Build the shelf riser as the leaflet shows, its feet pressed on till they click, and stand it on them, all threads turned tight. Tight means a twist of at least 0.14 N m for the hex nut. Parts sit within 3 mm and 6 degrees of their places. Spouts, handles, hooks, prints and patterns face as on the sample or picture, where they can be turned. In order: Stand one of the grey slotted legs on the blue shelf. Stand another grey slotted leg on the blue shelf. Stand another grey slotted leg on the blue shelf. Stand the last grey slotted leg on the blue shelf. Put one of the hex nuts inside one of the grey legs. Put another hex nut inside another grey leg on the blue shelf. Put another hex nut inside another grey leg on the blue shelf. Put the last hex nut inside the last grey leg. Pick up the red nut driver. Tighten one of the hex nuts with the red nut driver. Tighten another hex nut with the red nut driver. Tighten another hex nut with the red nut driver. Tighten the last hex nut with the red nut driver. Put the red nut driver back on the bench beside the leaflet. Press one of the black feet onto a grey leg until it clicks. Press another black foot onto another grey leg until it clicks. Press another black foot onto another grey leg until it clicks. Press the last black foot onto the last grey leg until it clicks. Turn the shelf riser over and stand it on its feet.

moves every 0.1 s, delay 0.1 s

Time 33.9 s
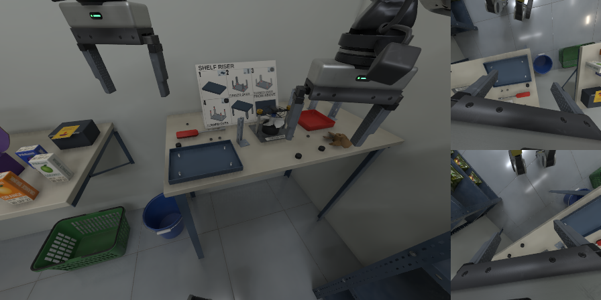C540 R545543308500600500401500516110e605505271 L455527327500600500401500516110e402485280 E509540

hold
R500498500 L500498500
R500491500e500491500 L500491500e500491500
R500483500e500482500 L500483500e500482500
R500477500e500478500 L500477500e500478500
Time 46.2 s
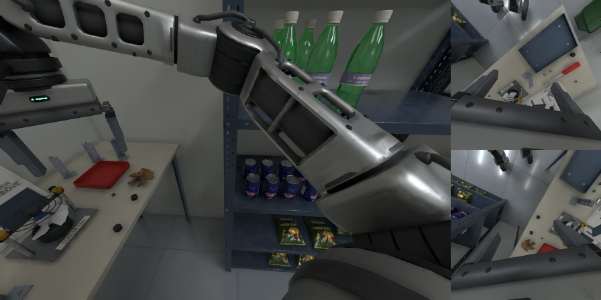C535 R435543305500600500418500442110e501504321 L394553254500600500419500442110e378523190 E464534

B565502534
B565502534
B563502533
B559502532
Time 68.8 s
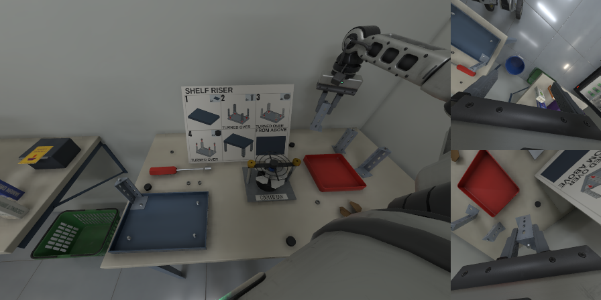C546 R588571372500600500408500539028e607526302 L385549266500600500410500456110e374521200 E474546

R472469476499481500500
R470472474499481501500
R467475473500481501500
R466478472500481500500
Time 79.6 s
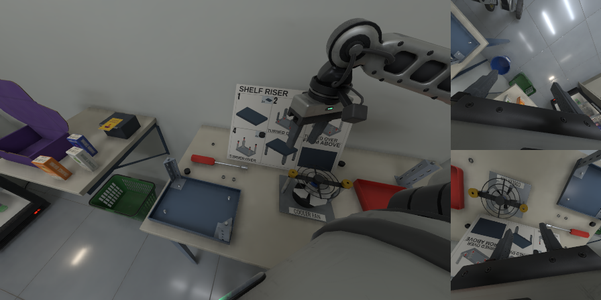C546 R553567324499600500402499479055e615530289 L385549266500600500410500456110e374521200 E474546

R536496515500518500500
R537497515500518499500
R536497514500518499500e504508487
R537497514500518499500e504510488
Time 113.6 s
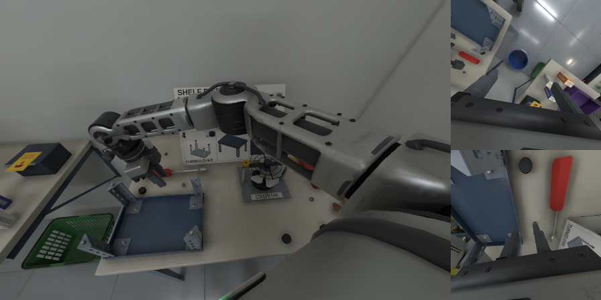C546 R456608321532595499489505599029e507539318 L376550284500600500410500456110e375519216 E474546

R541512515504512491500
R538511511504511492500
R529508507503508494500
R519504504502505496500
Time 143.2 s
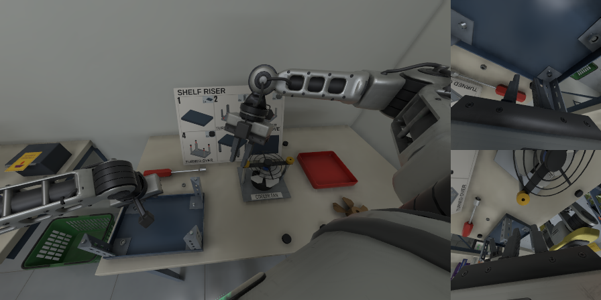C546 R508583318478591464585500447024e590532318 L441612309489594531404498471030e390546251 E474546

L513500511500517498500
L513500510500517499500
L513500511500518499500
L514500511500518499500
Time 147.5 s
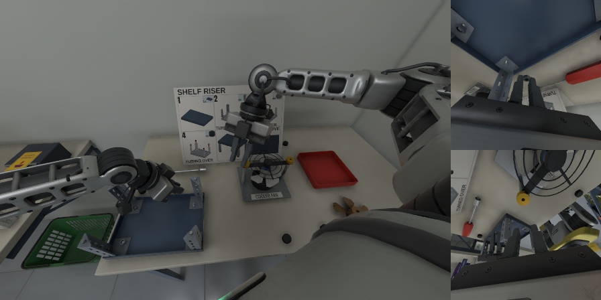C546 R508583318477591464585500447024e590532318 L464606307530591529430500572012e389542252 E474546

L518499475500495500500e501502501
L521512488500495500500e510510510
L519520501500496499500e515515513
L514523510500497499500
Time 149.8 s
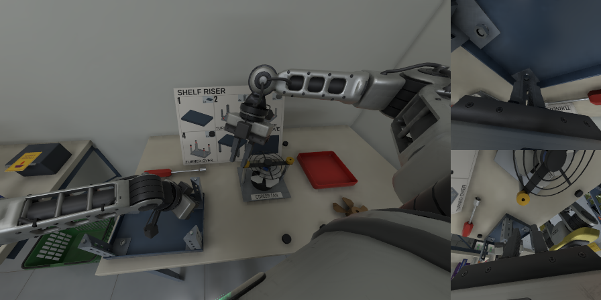C546 R508583318477591464585500447024e590533318 L474620306528591532424500565015e397552257 E474546

hold
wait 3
L500498499
L499494498
L496489496
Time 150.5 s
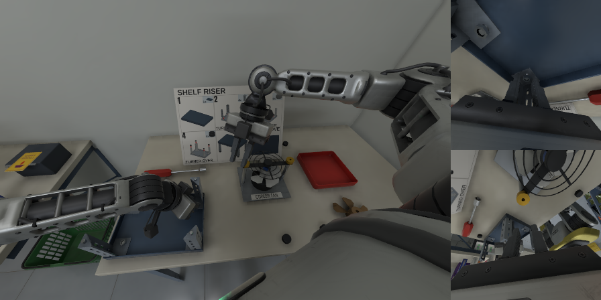C546 R508583318477591464585500447024e590533318 L474620306528591532424500565024e396551257 E474546

L493485493500499500500
L490484491499496499500
L489488489497492498500
L489493491495488498526
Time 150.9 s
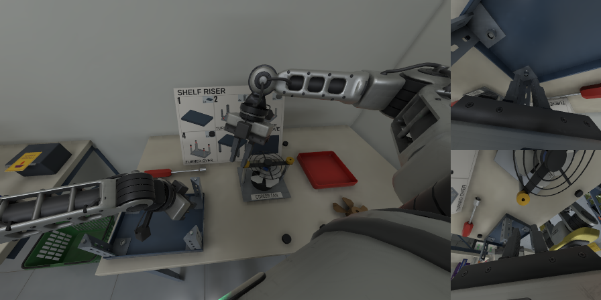C546 R508583318477591464585500447024e590533318 L470613303527591532421501562024e392548253 E474546

L489497494495485498500
L489499497495484497500
L489500500494483497500e496499496
L490499504494483497500
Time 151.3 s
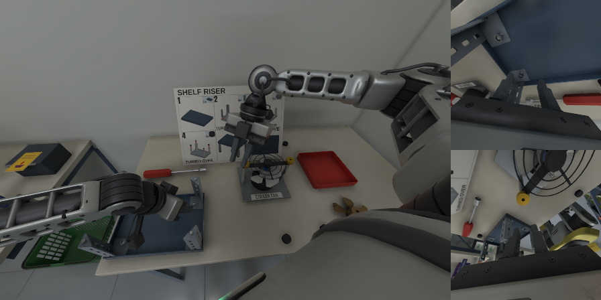C546 R508583318477591464585500447024e590533318 L465612301523592530408510539050e390548250 E474546

L490499507495483497500
L491500508495483497500
L492500509495482498500
L494499510495482498500
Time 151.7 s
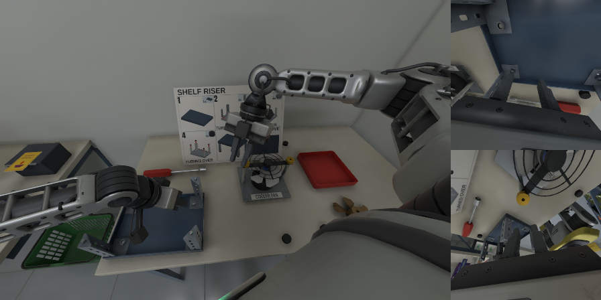C546 R508583318477591464585500447024e590532318 L461612304520594529402516515050e390549250 E474546

L495500511496483497500
L495500511496483497500
L496500511496483498500
L496499511496483498500
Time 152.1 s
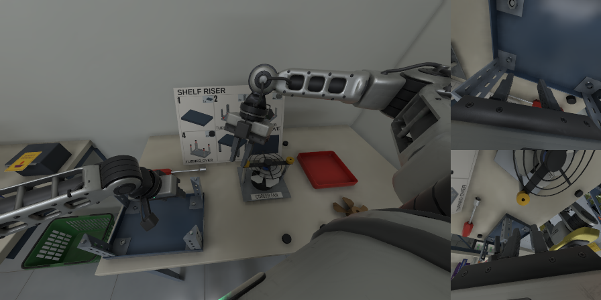C546 R508583318477591464585500447024e590532318 L458611308516595527403520487050e392551252 E474546

L496500511496483498500e506500507
L496500512497482498500e506500507
L497499512497482498500e506500507
L497500511497482498500
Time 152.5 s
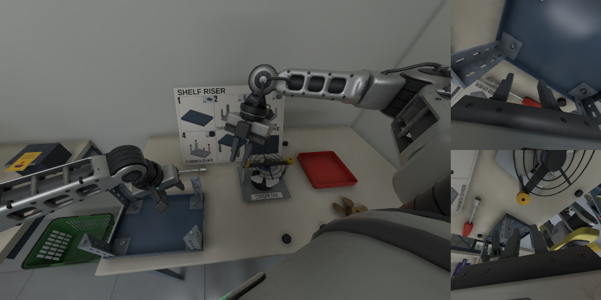C546 R508583318477591464585500447024e590533318 L457611314512596525411522460050e395551255 E474546

L496500512497483498500
L497500512497483498500
L497499512497482499500
L498499511498482499500
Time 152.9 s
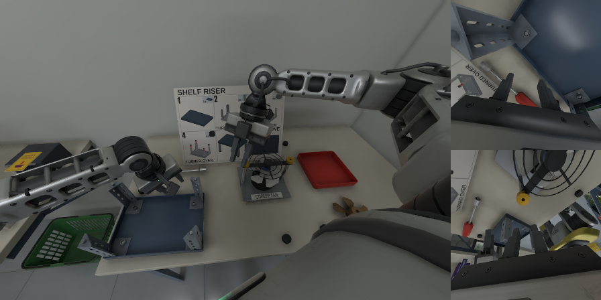C546 R508583318478591464585500447024e590533318 L455611319507597523428521434050e398552258 E474546

L497500511498482499500
L497500512498482499500
L498500512498482498500
L498500512499483498500
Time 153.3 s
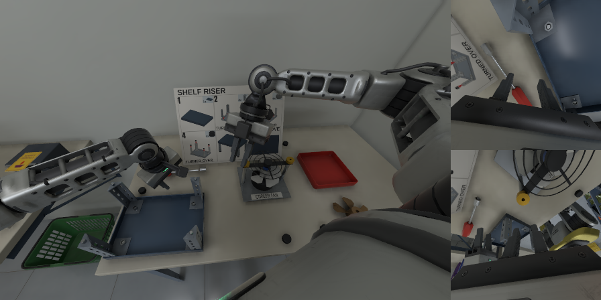C546 R508583318477591464585500447024e590533318 L454611325503598521450520416050e402553261 E474546

L497500511499483499500e508497508
L498500511498482499500e510498509
L498499512499482499500e511500509
L498500512499482499500
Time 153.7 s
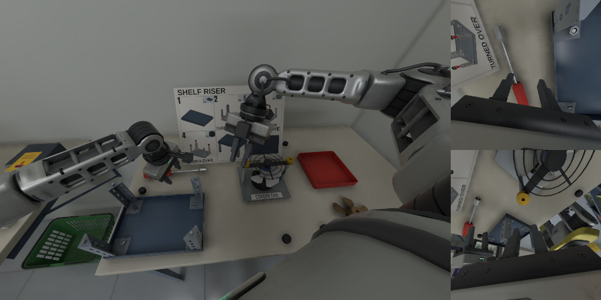C546 R508583318477591464585500447024e590533318 L453611329500598519472518406050e406553265 E474546

L498499512499482499500
L498500511500482500500
L498500511500483500500
L499500509500486499500
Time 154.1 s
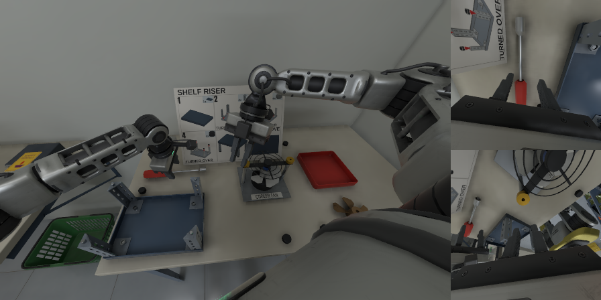C546 R508583318478591464585500447024e590533318 L452611334496598518499518402050e411554268 E474546

L499500506500491500500
L499500503500495500500
hold
L500500500
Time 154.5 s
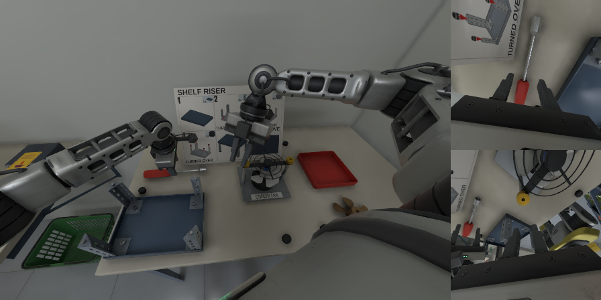C546 R508583318477591464585500447024e590533318 L452611337494598517512518402050e413554269 E474546

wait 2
L500503501500500500474
L499506501
L499511502500499500500
L498515503
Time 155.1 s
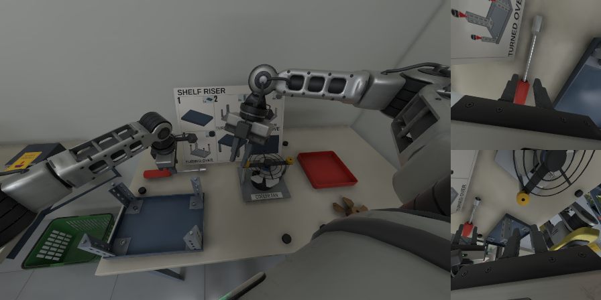C546 R508583318477591464585500447024e590533318 L452613337494598517512517402024e414555269 E474546

L498516503500499500500
L498515502
L499512502500499500500
L499509502
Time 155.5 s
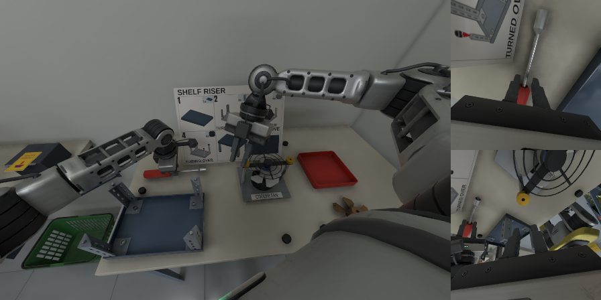C546 R508583318477591464585500447024e590533318 L451620338494598517513517402024e416558269 E474546

L500506501
L500504501
hold
hold
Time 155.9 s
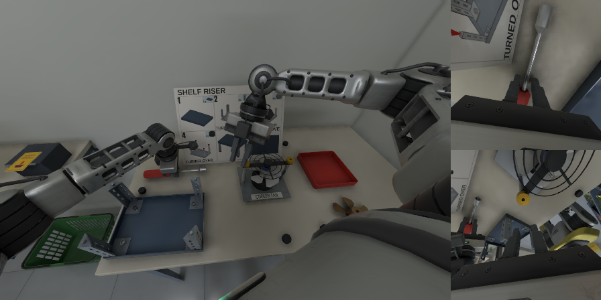C546 R508583318477591464585500447024e590533318 L451622339494598516514517402024e416559269 E474546

L500500500500500500476
hold
hold
hold
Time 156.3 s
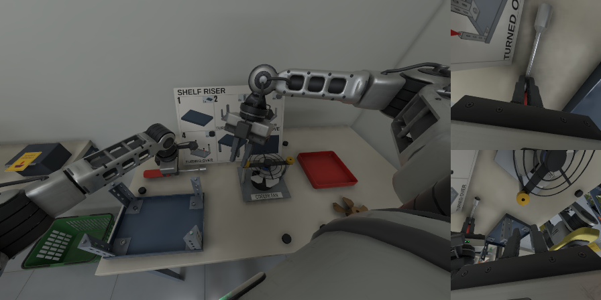C546 R508583318477591464585500447024e590533318 L451622339494598517514517402007e416559269 E474546

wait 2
R499499501501497501500 L500496499e497495501
R497497502502494502500 L501491498
R495494502503491503500 L501486498502502501500
R494492503504487504526 L500482498503504502500
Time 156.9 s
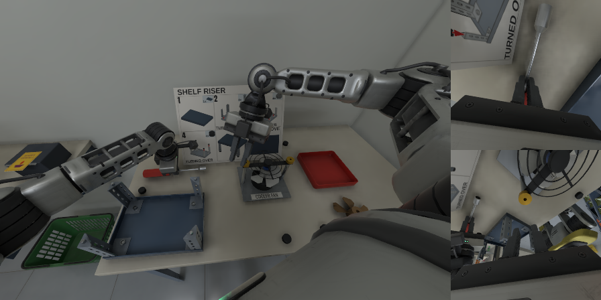C546 R507582319478591465589504454024e589532319 L451619338493598518512519403007e415556269 E474546

R493490504505485505500 L499481499505506503500
R492490504505484505500 L499482499508509505500
R492491503505483505500 L498484500510511507500
R492491503505483505500 L498484500511512507500
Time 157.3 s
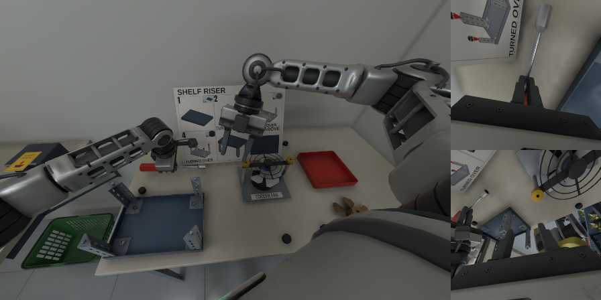C546 R504578320479592466596512475050e585531321 L451612338490596528501528404007e409554267 E474546

R492491504505484505500e492493505 L498484500510512508500
R492491504505484505500e491494504 L498484500510512508500
R491491503505483505500 L498485500510512509500
R491492503505483505500 L497485499510511510500
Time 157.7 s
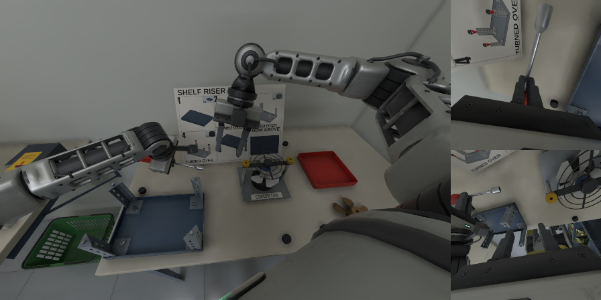C546 R500574322481593469597522505050e581530323 L450604337485587547476543413007e404551264 E474546

R491492504505484505500 L497484499510510510500e491491496
R491491503505484504500 L498484498510511510500e491489496
R491491503505483504500 L498485497509510511500
R490492503505483504500 L497485497509509511500
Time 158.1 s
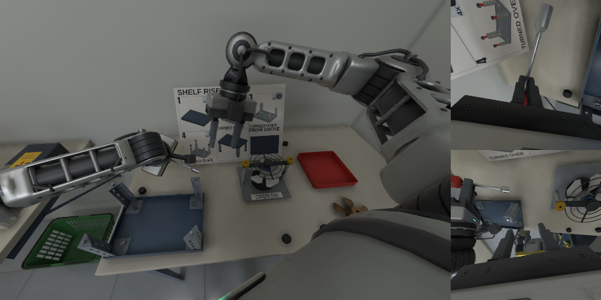C546 R496570324482594471591527531050e576529326 L449597337481576562455550426007e400547262 E474546

R491493504505484504500 L497484497510509512500
R490493503504483505500 L497484496510509512500
R490492503504483504500 L497485495509509512500
R490493503505483504500 L496485495509508513500e494490497
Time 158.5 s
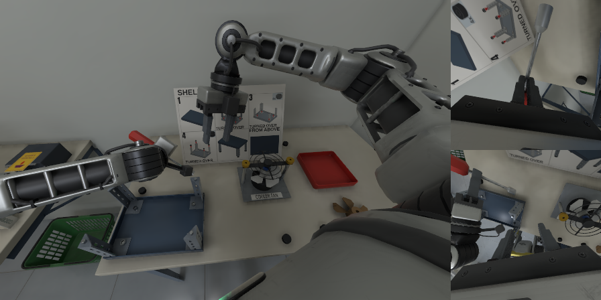C546 R491567325483595473578530556050e570528327 L447590335478562575436549441007e397544260 E474546

R489493503505483504500 L496486494509507514500
R490493503504484504500 L496487493509507514500
R490493502504483504500 L495487492509506514500
R489493503504483503500 L495488491508506514500
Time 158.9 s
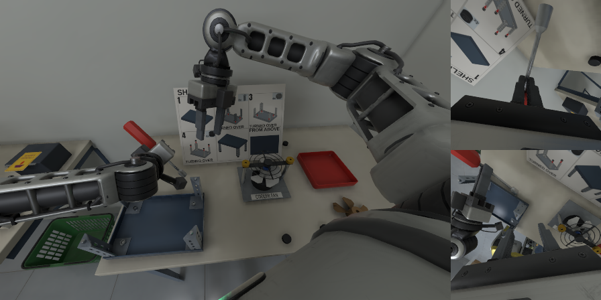C546 R487563326484596475558529576050e565527329 L445584332475545586421541455007e395541259 E474546

R489494503504483503500 L495489490508505514500
R489494502504483504500 L495490490509504515500e498495499
R489494502504483504500 L496492489509504515500e499495500
R489494503504483503500 L496494488508504515500e498497499
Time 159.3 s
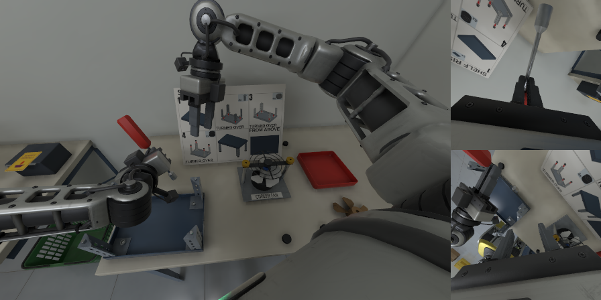C546 R482561328486596477535527590050e559526330 L443580327473528592410527466007e393539258 E474546

R489495503504483503500 L494497488508503515500e501501500
R488495502504483503500 L494498488509502515500e500503500
R488495502504483503500 L495500489509502515500e500509498
R489495502504483503500 L496501490507501514500e498516494
